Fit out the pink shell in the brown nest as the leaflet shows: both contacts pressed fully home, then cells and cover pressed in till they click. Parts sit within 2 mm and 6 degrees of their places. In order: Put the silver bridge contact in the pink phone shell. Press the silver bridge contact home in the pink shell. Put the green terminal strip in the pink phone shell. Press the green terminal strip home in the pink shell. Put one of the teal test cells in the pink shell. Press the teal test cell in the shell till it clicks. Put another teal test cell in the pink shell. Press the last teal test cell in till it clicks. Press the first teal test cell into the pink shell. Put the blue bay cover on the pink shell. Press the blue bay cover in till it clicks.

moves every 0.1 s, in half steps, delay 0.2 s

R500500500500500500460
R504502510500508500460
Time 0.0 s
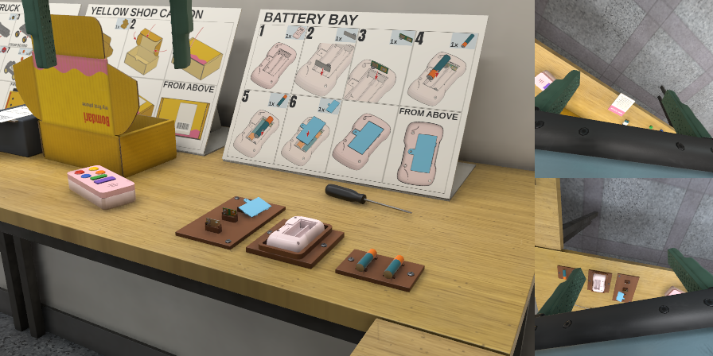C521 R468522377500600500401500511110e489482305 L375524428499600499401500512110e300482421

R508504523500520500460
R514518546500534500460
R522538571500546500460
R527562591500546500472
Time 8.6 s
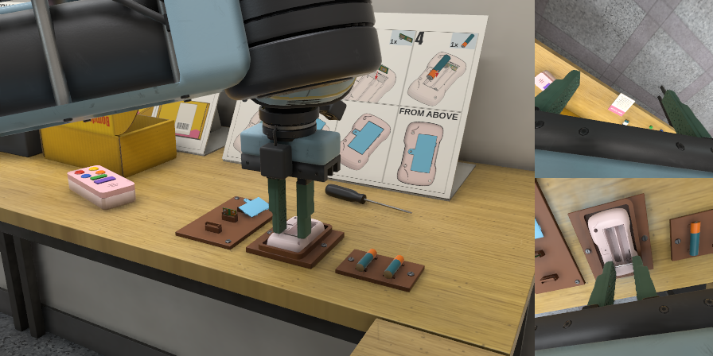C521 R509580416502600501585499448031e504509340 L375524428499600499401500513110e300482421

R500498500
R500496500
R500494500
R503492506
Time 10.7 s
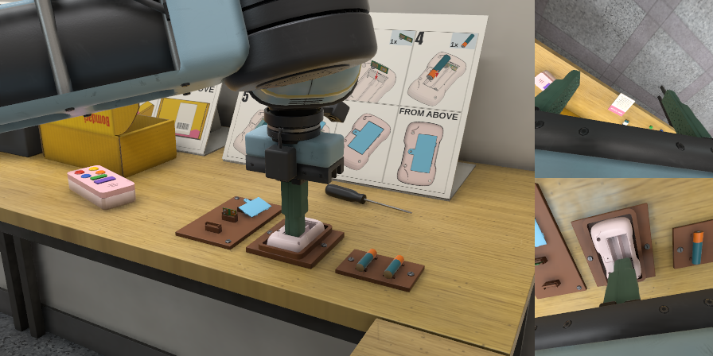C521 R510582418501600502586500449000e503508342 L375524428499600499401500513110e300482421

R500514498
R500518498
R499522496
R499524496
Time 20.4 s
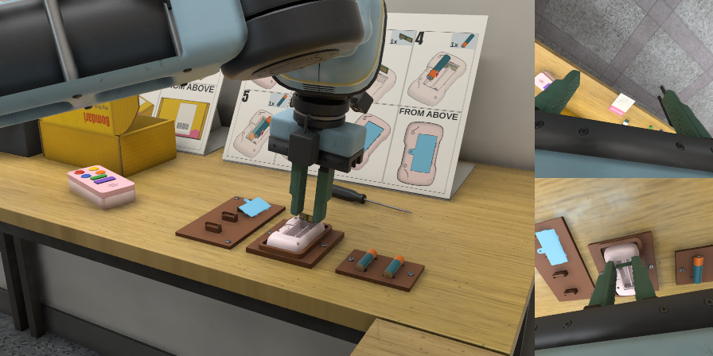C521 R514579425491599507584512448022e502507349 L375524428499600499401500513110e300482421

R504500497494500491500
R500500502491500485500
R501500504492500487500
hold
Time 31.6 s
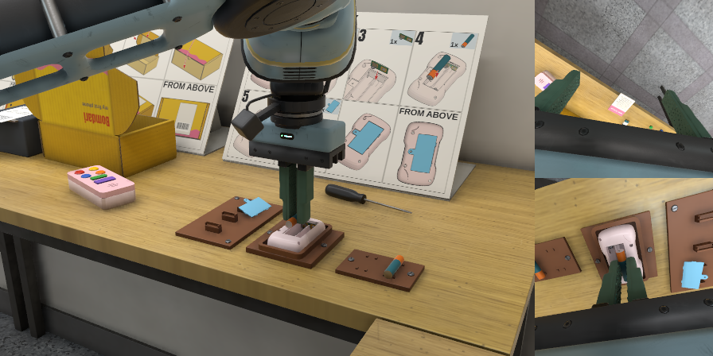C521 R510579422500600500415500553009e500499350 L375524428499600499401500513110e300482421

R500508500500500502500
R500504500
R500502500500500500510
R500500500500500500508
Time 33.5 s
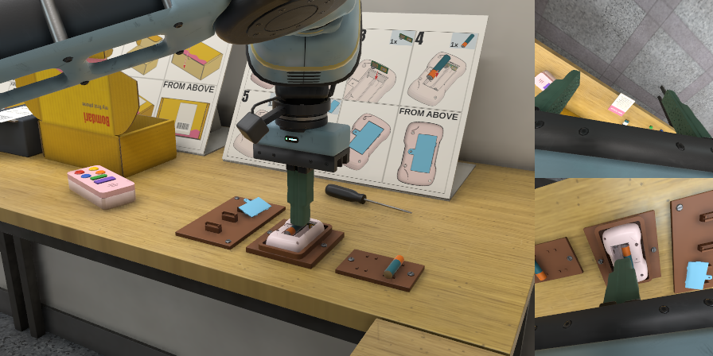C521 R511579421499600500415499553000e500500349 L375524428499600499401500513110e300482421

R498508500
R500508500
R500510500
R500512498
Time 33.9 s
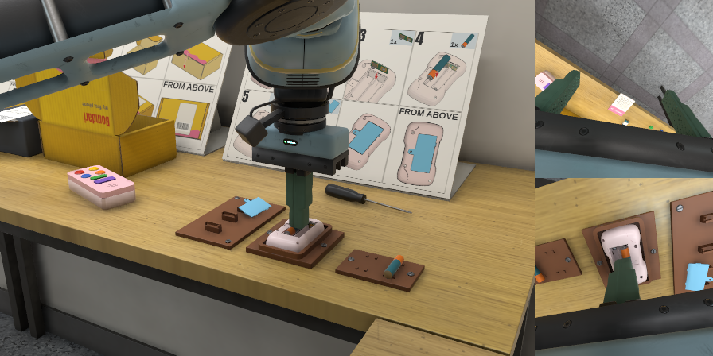C521 R511580421499600500415499553000e500500350 L375524428499600499401500513110e300482421

R500514498
R500518498
R499520496
hold
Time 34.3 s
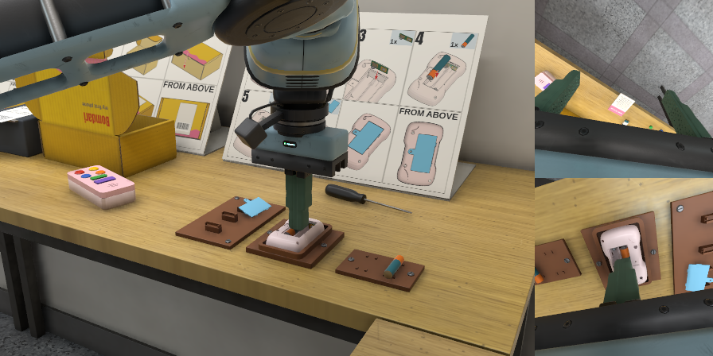C521 R511581421499600501415499553000e500500350 L375524427500600499401500513110e300482421

hold
R502506498
R502498498498500500500
R502482500
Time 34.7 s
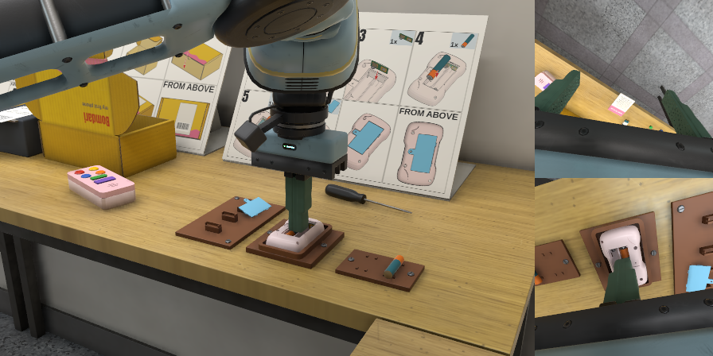C521 R511582421499600501415499553000e501500350 L375524427500600499401500513110e300482421

R504466497
R516462487
R532470474500500500521
R548482462
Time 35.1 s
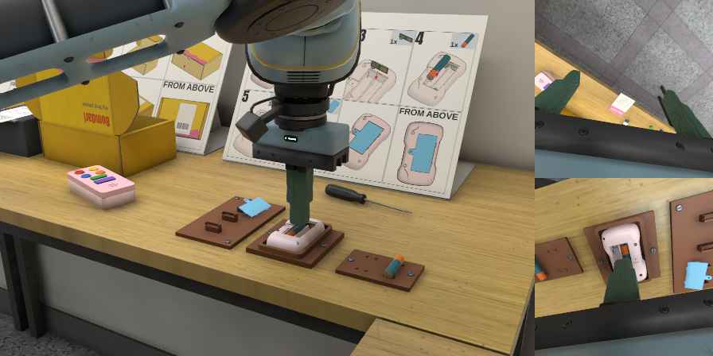C521 R511578421499600500415499553000e500499349 L375524428499600499401500512110e300482421

R559492452
R566498446
R566502446498498498500
R562510449e507536466
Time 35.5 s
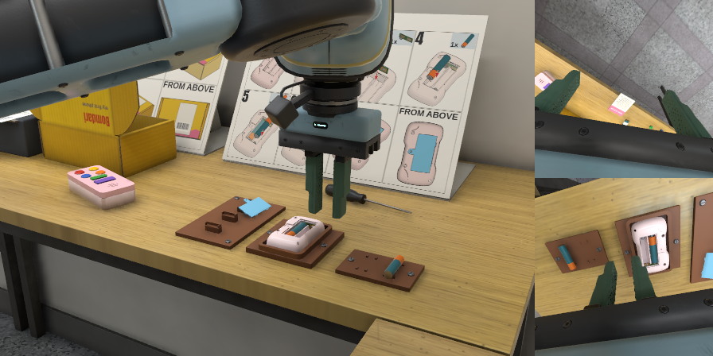C521 R521573414499600500415499553021e503503340 L375524428500600499401500513110e300482421

R555516454e506534475
R539516467e503528479
R523512480
R511508490
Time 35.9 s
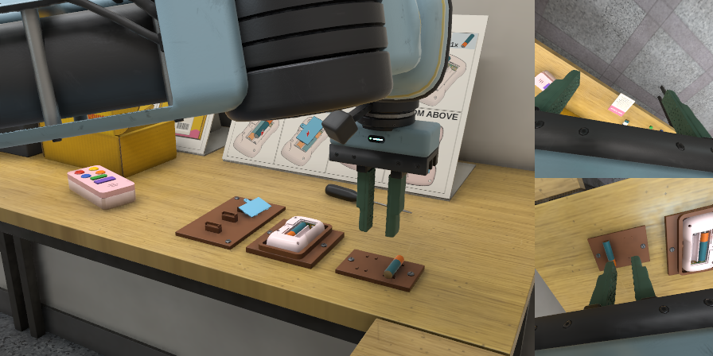C521 R534575403499600500414499552021e505511333 L375524428499600499401500513110e300482421

R504502497
hold
hold
R500504500
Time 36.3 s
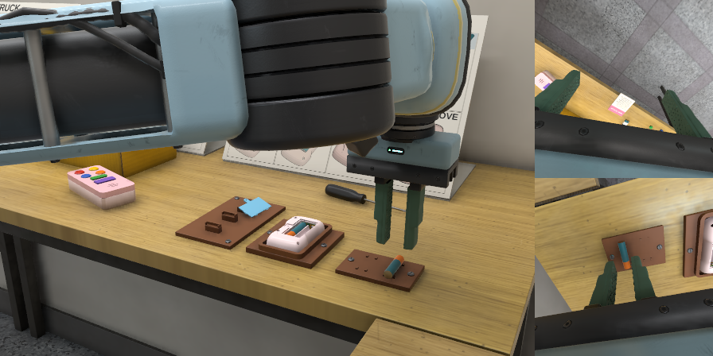C521 R537577400499600500414500552021e505514331 L375524428499600499401500512110e300482421

R500510502
R498518502
R498522500502500500500
R498526500
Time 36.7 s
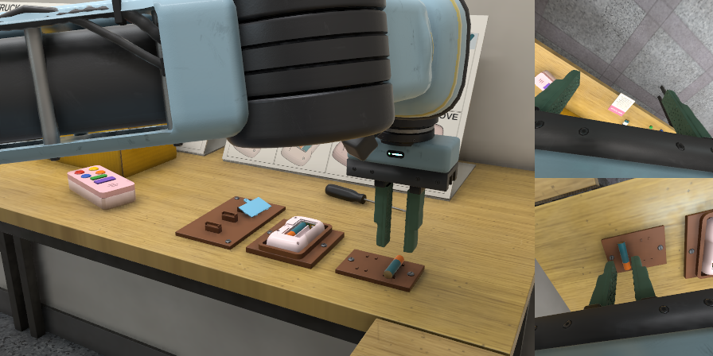C521 R537578401499600500415500552021e505514332 L375524428499600499401500513110e300482421

R500526500
R500520500
R500512502
R500506502
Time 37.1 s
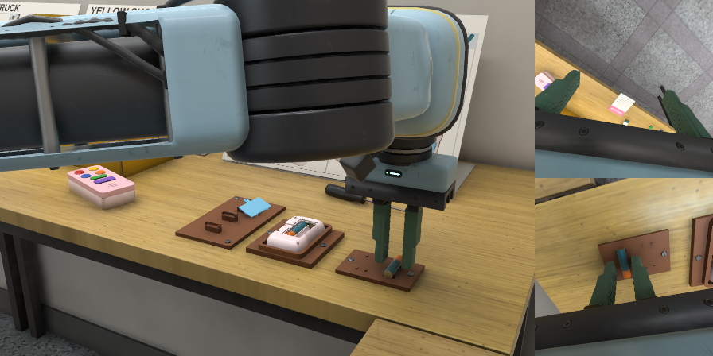C521 R537584401499600500415499552021e505516331 L375524428499600499401500513110e300482421

hold
R500500500
R500500500500500502479
hold
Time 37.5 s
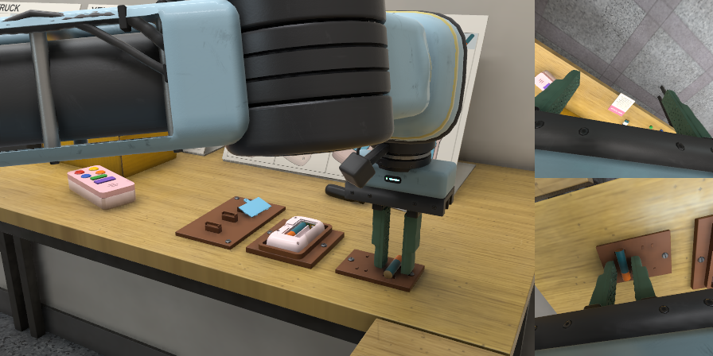C521 R537585401500600501415499552021e505516332 L375524428499600499401500513110e300482421

R500500500500500500500
hold
hold
hold
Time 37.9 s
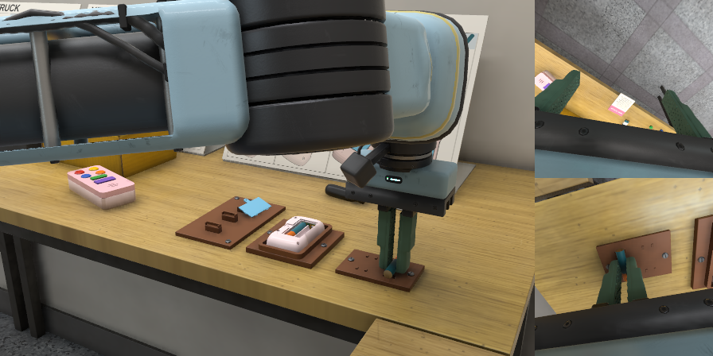C521 R537585401499600501415499552009e505516332 L375524428499600499401500513110e300482421

R500490500
R498476500
R495464505
R488456512
R468458528
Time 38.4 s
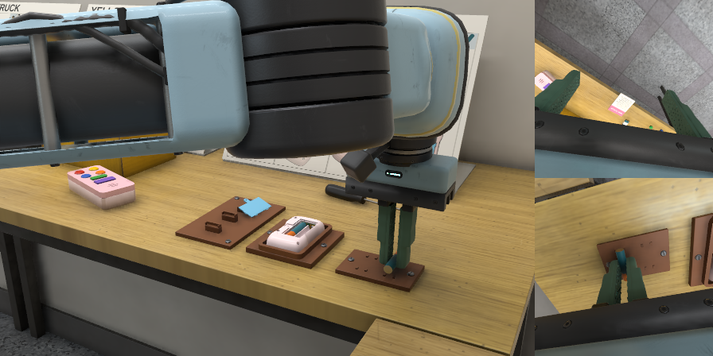C521 R537583401499600501415499552009e505516332 L375524428499600499401500513110e300482421

R448466543
R434480556500502500500
R427494561
R429510559
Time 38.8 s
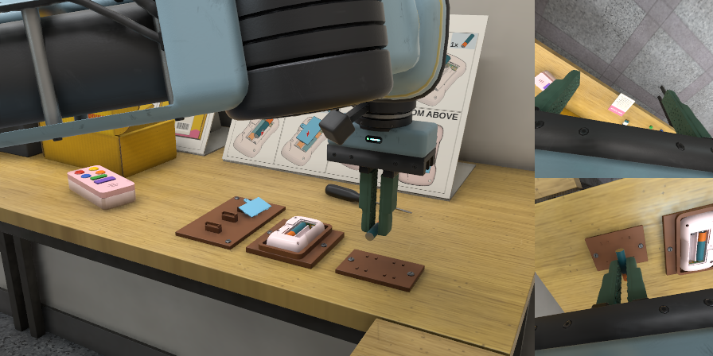C521 R531574406499600500415499552009e504509335 L375524428499600499401500513110e300482421

R438518551
R457520534
R477518518
R489510508
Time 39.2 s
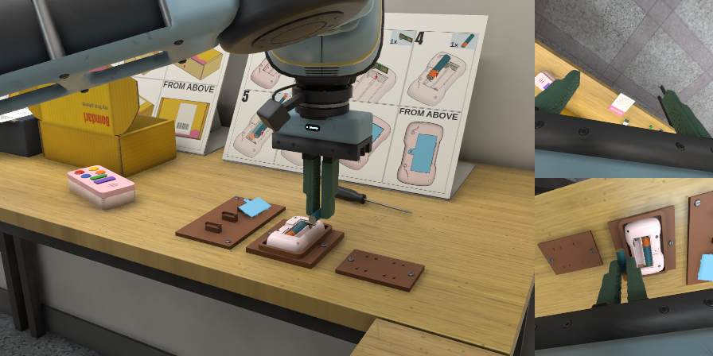C521 R516575418499600500415500553009e501501345 L375524428499600499401499512110e300482421

hold
R500500500
hold
hold
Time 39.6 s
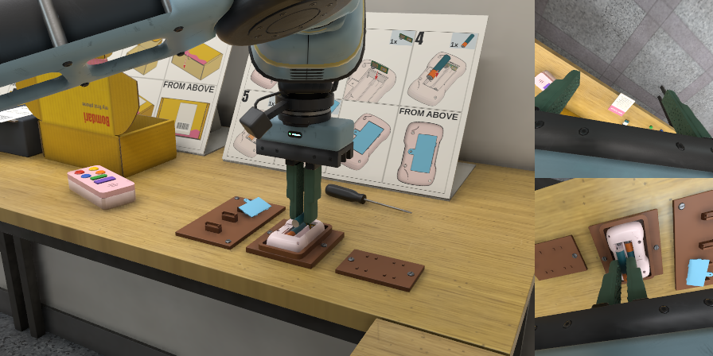C521 R512578421499600500415499553009e501500348 L375524428499600499401500513110e300482421

R502504498
R502508498
R502512498
R502512500
R502510500
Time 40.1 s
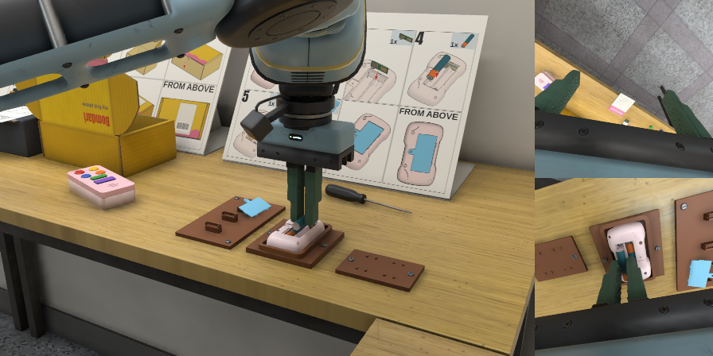C521 R513579420499600500415499553009e501500348 L375524428499600499401500513110e300482421

R500508500
hold
R500502500500500500510
R500500500500500500508
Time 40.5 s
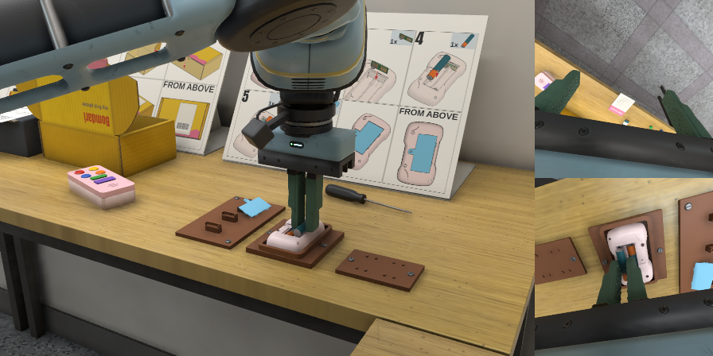C521 R513581420499600500415499553009e501501348 L375524428499600499401500512110e300482421

hold
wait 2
R500498500
R500494500
R498492500
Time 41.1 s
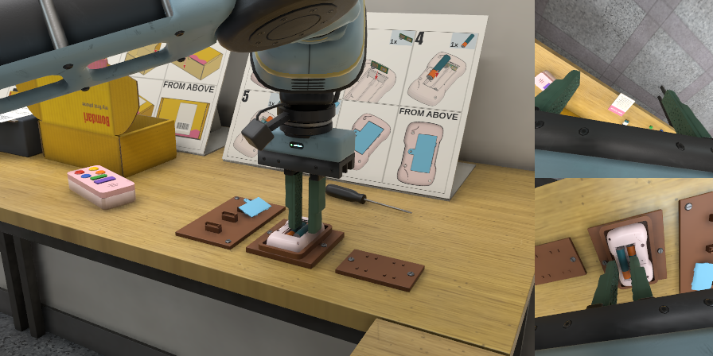C521 R513581420499600500415499553017e501501348 L375524428499600499401500513110e300482421

R496492503500500500483
R495496505
R495498505
hold
